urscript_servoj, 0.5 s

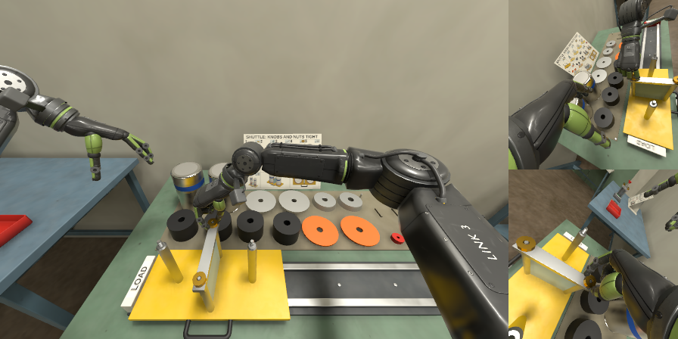R joints 98 13 -94 89 110 -52 -17, 422 119 228, -2 1 -100, 0 100 1, 1, tips 1 35 123, 30 58 125, 6 44 70, -10 42 62, -22 41 56. L joints 85 59 -46 76 108 -101 -20, 474 337 373, -19 -15 -97, -64 77 0, 96, tips 15 12 123, 21 -106 124, 4 -106 125, -13 -107 122, -28 -104 102. Torso joints 396. Base. Head 0 34. Camera 112 3 617, 82 0 -57, 0 -100 0
servoj([1.7132, 0.2186, -1.6420, 1.5616, 1.9133, -0.9053, -0.3035]) # right
rq_move(251) # right
set_thumb([0.001, 0.035, 0.123]) # right
set_index([0.030, 0.058, 0.125]) # right
set_middle([0.006, 0.044, 0.070]) # right
set_ring([-0.010, 0.042, 0.062]) # right
set_little([-0.022, 0.041, 0.056]) # right
servoj([1.4854, 1.0230, -0.8043, 1.3333, 1.8821, -1.7672, -0.3440]) # left
rq_move(0) # left
set_thumb([0.015, 0.012, 0.123]) # left
set_index([0.021, -0.106, 0.124]) # left
set_middle([0.004, -0.106, 0.125]) # left
set_ring([-0.013, -0.107, 0.122]) # left
set_little([-0.028, -0.104, 0.102]) # left
set_torso([0.396])
set_base([0.000, 0.000, 0.0000])
set_head([0.0012, 0.5999])

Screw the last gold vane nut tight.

servoj([1.7129, 0.2189, -1.6419, 1.5610, 1.9134, -0.9056, -0.3044]) # right
rq_move(255) # right
set_thumb([0.015, 0.042, 0.121]) # right
set_index([0.022, 0.051, 0.122]) # right
set_little([-0.021, 0.041, 0.056]) # right
set_base([0.000, 0.000, -0.0001])
set_head([0.0029, 0.6003])
